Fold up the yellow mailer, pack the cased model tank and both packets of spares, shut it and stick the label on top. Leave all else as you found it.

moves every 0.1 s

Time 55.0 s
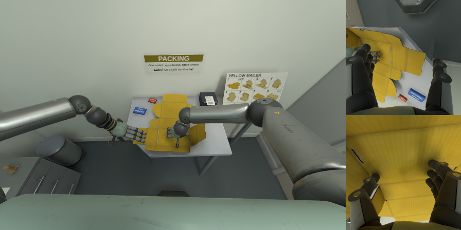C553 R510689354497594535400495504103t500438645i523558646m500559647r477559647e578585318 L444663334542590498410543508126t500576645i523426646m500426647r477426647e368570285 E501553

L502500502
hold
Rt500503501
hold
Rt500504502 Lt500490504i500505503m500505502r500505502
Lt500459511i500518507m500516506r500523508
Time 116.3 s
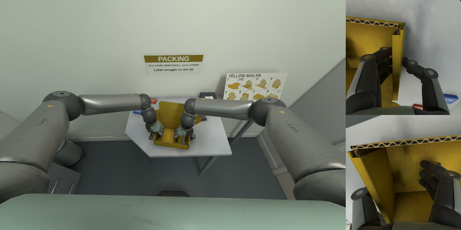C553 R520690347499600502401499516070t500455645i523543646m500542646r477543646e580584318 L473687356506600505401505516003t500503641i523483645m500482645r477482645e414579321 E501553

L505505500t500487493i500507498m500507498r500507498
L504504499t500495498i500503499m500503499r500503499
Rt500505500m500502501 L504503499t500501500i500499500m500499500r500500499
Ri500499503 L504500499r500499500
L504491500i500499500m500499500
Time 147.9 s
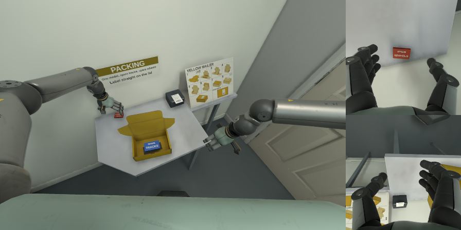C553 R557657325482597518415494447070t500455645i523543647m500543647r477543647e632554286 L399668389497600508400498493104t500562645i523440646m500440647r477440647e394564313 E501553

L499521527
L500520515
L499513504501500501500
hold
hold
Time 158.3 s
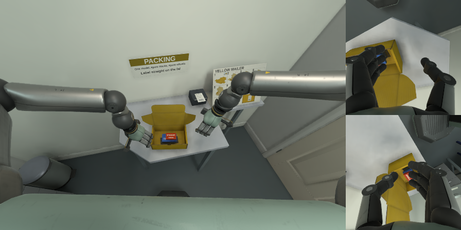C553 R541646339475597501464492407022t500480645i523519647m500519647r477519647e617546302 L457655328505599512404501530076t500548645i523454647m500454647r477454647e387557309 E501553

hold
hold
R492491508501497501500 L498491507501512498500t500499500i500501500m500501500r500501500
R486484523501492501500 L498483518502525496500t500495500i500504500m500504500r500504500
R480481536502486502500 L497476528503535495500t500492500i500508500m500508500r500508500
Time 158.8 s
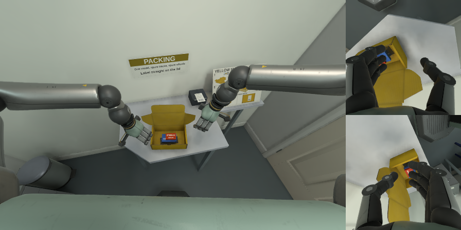C553 R537642346474596500472492404022t500480645i523519647m500519647r477519647e614545305 L457651333511599511415504552072t500546645i523456647m500456647r477456647e384555307 E501553

R479483543502481503500 L497472534503542494500t500489500i500510500m500510500r500510500
R483489542502477504500 L498470537503546493500t500489500i500511500m500511500r500511500e494483494
R489495535502478504500 L499472538503547493500t500489500i500511500m500511500r500511500e502483502
R496498519502486503500 L502479540503545493500t500488500i500512500m500512500r500512500e515488513
L505487541503539494500t500488500i500512500m500512500r500512500e524492521
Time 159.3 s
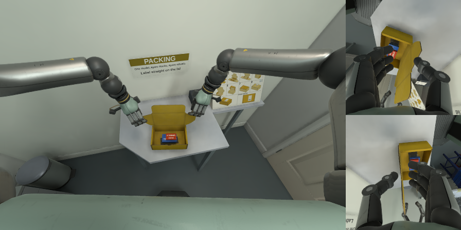C553 R531638362469595493504494400022t500480645i523519647m500519647r477519647e600542313 L458638354529596498481508598040t500530645i523472647m500472647r477473647e384547305 E501553

L505493530503527496500t500494500i500504500m500504500r500503500e524494519
L504497516502515498500t500495498i500503499m500503499r500503499
R500499498 L501500506501507499500t500498500i500502500m500502500r500502500
L500500501501502500500t500495500i500505500m500505500r500505500
Lt500497500i500501500m500501500r500501500
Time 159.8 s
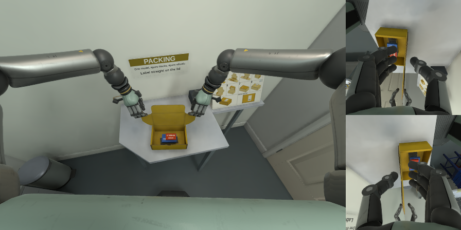C553 R531638362469595493504494400022t500480645i523519647m500519647r477519647e600542313 L459637361531595494502506600026t500523645i523479647m500479647r477479647e391545311 E501553

Lt500499500i500501500m500501500r500501500
Lt500499500i500501500m500501500r500501500
Lt500496499i500503499m500503499r500503499
Lt500499500i500501500m500501500r500502500
Lt500498500i500501500m500501500r500501500
Lt500495499i500502500m500503500r500502500
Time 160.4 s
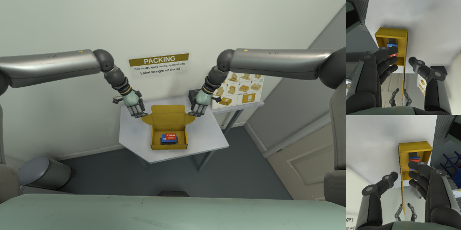C553 R531638362469595493504494400022t500480645i523519647m500519647r477519647e600542313 L459637361531595494501506600022t500520645i523480646m500481646r477481646e391545311 E501553

Lt500500501i500501500m500501500r500501500
Lt500501500r500500501
Lm500499500r500499500
hold
Lt500501500
L501499499
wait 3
R502507499 L501506497
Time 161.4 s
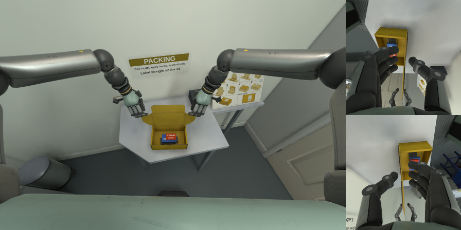C553 R531638362469595493504494400022t500480645i523519647m500519647r477519647e600542313 L459637361531595494501506600022t500521645i523481646m500481646r477481646e391545311 E501553

R503516499499500500500 L501514496499500500500
R502523500 L501521496
R501524500 L500522499
R501521499 L500520499
R501515499 L500515498
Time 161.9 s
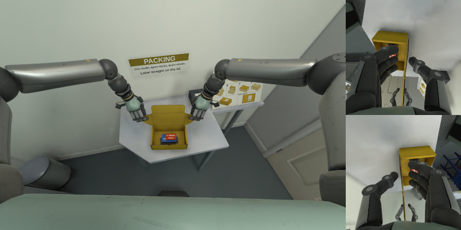C553 R532649362469595492504493400022t500480645i523519647m500519647r477519647e598548314 L459647360531595493501507600022t500521645i523481646m500481646r477481646e392551312 E501553

R501507499 L500507498
hold
R500499498
hold
Rt500502500i500498500m500498500r500498500 Lt500499500i500501500m500501500r500501500
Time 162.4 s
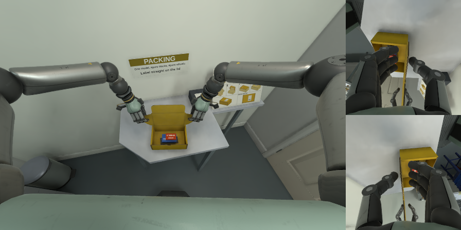C553 R532652363469595493504493400021t500480645i523519647m500519647r477519647e598549315 L459649360531595493501507600022t500521645i523481646m500481646r477481646e392552312 E501553

Rt500505500i500495500m500495500r500495500 Lt500496500i500504500m500505500r500505500
Rt500505500i500495500m500495500r500495500
Rt500505500i500495500m500495500r500495500 Lt500496500i500504500m500505500r500505500
Rt500505500i500495500m500495500r500495500 Lt500496500i500504500m500505500r500505500
Rt500505500i500495500m500495500r500495500 Lt500496500i500504500m500505500r500505500
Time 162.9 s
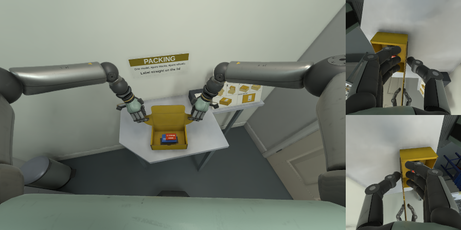C553 R532652362469595492504493400008t500486645i523512647m500512647r477512647e598549315 L459649360531595493501507600010t500516645i523487646m500488647r477487647e392552312 E501553

Rt500505500i500495500m500495500r500494500 Lt500496500i500505500m500505500r500505500
Rt500505500i500495500m500494500r500494500 Lt500495500i500505500m500505500r500505500
Rt500505500i500495500m500494500r500494500 Li500505500m500505500r500505500
Rt500501500i500499500m500499500r500499500 Lt500495500i500505500m500505500r500505500
Rt500504498i500499499m500499499r500498499 Lt500499500i500502500m500501500r500501500
Rt500508496i500498498m500497498r500497498 Lt500497498m500501499r500501499
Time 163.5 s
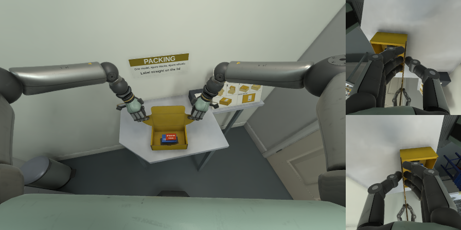C553 R532651363469595493504494400000t500490645i523507647m500507647r477507647e598549315 L459649360531595493501507600001t500512645i523493647m500493647r477494647e392552312 E501553

Rt500509495i500496497m500496497r500495497 Lt500494497i500502498m500503498r500502498
Ri500496498m500496498 Lt500492496i500503498m500504498r500504498
Rt500509496i500495499m500495498r500494498
Lt500492497m500504498
Rt500508497 Li500503499
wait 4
R501498499
hold
hold
hold
R500499496499508500500e501500499 L501500496499491500500
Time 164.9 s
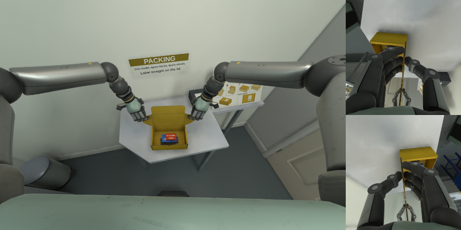C553 R532651363469595492504493400000t500490645i523506647m500507646r477506647e598549315 L459649360531595493501507600000t500510644i523493646m500494646r477494646e392552312 E501553

R500499492497517500500 L502500492498482499500
R499498488496525501500 L504499488497475499500
R497499486496530502500 L506500487496470498500
R495499486496533503500 L508500487496467497500e487508489
R493499487496534503500t500509496i500498499m500496499 L509500487496466497500
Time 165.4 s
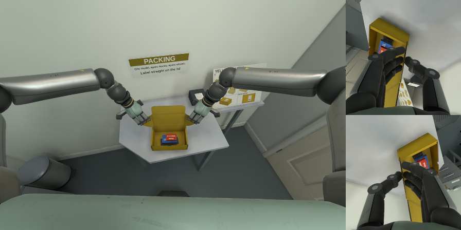C553 R531651357466594502459487410000t500490645i523505646m500506646r477507647e607553310 L461649356534594504456513589000t500510644i523494646m500494646r477493647e384556306 E501553

R491499488496533504500 L510500488497466496500
R490500488497533504500 L511500489497466496500
R489499489498533505500e506510495 L512501489498467495500
R487500490499534505500e503510497 L513501490499466495500
R487500491499534506500e500510499 L514501491500466494500
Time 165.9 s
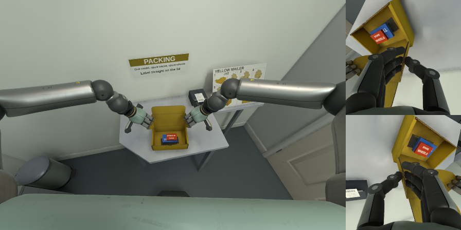C553 R526652353466592520415479451000t500490645i523506647m500507647r477507647e613559306 L466650351533592522413521545000t500510644i523494646m500494646r477493647e380561302 E501553

R487500492500533506500 L515501492501467494500t500493497i500501499r500506497
R487502492504532507500 L514502492504469493500
R488504490508529507500 L513505490507471493500e507514504
R491507486513520506500 L509508486513480495500e503517499
R495510484517511504500 L506511484517489497500
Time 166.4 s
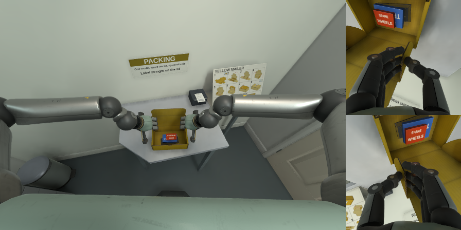C553 R520654348472584547405470497000t500490645i523507647m500507647r477507647e612568305 L472652347526584547405530499000t500510644i523493646m500493646r477493646e382568302 E501553

R497511483518506503500 L504512483518494498500e489532479
R499509487515503502500e512528482 L502510487515497499500i500504499m500505498r500505498e490530476
R501507492511501500500e510521484 L499508491511499501500e491523481
R500506494509499500500 L500508493509501501500e496519486
R500506494508499500500 L499508494508501501500e500517491
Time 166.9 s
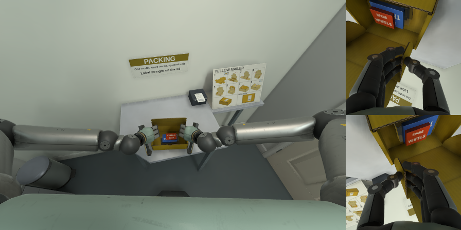C553 R519658343474570567405469495000t500490645i523507647m500507647r477506647e616579299 L474656342524570567405532501000t500510644i523493646m500493646r477493646e377581294 E501553

R500506495508499500500e494507503 L499507495509502501500e506519496
R500506495509499500500e490511504 L498507495509501501500e511522500
R501506495509499501500e485514507 L498508494509501501500e513524500
R501506494509499500500e481518507 L498508494510501502500e515527498
R502508493512499499500e477529502 L498510493512502503500e516534492
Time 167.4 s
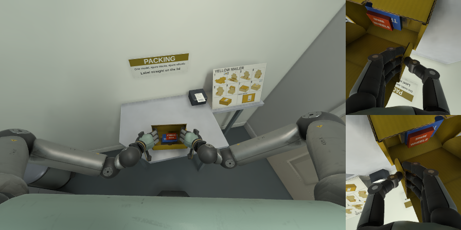C553 R519662340473559576405471488000t500490645i523507647m500507647r477507647e610585301 L473659339525559577405530507000t500510644i523494646m500493646r477492646e382593292 E501553

R502510493514499499500e479540493 L498512492514502503500e514537484
R503510493513499499500e486539486 L497511492514502503500e511533481
R502505495509500499500 L498507495e506519487
R501500499m500495498r500493497 Lt500494498i500502499r500508497
hold
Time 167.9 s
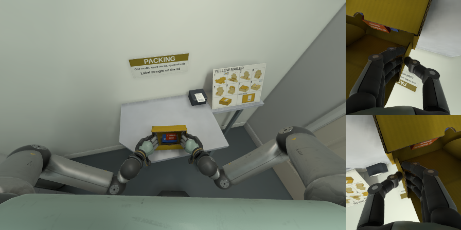C553 R520665338472547584405476482000t500490645i523506647m500507647r477508648e603599298 L473663337525547585404525514000t500510644i523494646m500493646r477491647e386605286 E501553

hold
hold
hold
hold
R499499499t500508497r500492496
hold
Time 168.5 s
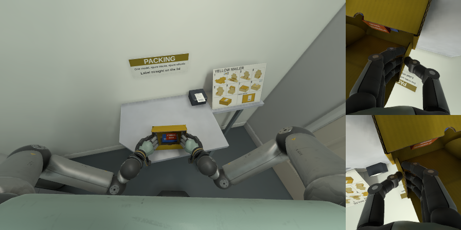C553 R520665338472546584405476482000t500490645i523506647m500507647r477507647e603600298 L473663337525547585404525514000t500510644i523494646m500493646r477491647e386605285 E501553

hold
R500498498t500507497i500498499r500493497e504501497
Rt500503499i500499500m500498499r500497499e506502494
R501498498t500499500i500501500m500501500r500501500
R501497499e506502494
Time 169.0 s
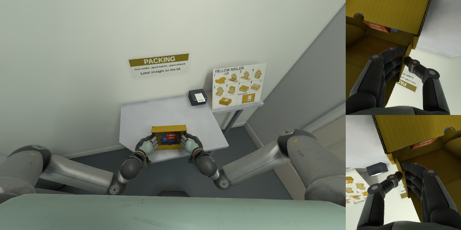C553 R520665338472546584405476482001t500489645i523507647m500508647r477509648e604601296 L472663337525547585404525514000t500510644i523494646m500493646r477492647e386605285 E501553

R500498498t500499500i500501500m500501500e507504492
R500499497i500502500m500501500r500500499e506505492
R501497493t500499500i500503500m500502500r500501500e505505492
R502493489t500495499i500507500m500506500r500506499e507506489
R504487483500499499500t500490499i500509500m500509499r500509499e513507482
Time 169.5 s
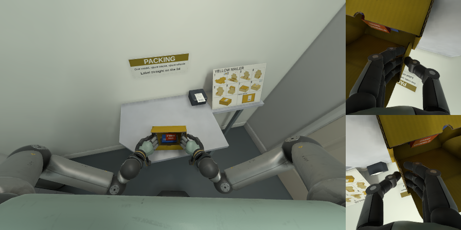C553 R520663335472547584405475482008t500485645i523511647m500511647r477512647e608603291 L472663336525547585404525514000t500510644i523494646m500493646r477492647e386605285 E501553

R508483480499497498500t500487499i500511500m500511499r500511499e522504475
R518481484497491494500t500488500i500512500m500512500r500511500e541477477
R526481489494485491500t500489500i500512500m500512500r500511500
R525482493493482489500t500494500r500507500
R520485497493483488500 L500500500501500500500
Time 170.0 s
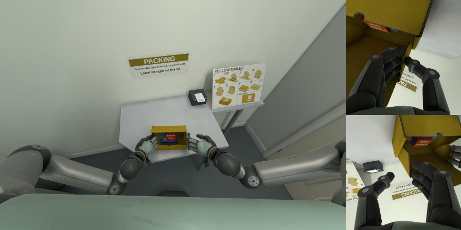C553 R530653328462558572408487463038t500471645i523527647m500527647r477527647e628586280 L472663337525547585404525514000t500510644i523494646m500493646r477492647e386605286 E501553

R515488500493484488500
R513488501493484487500
R510487502492483486500
R505485505492482484500e495453521
R502483508493482482500
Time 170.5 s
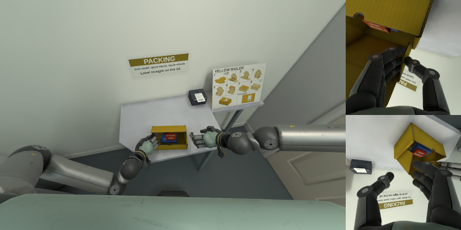C553 R535646330460576551423502436040t500470645i523528647m500528647r477528647e635560280 L472663337525547585404525514000t500510644i523494646m500493646r477492647e386605286 E501553

R499482509494481481500
R493481509493474479500
R485480507492467478500
R474484503492463482500e450462543 Lt500494498i500501499r500508496
R463491498492462487500e447471540
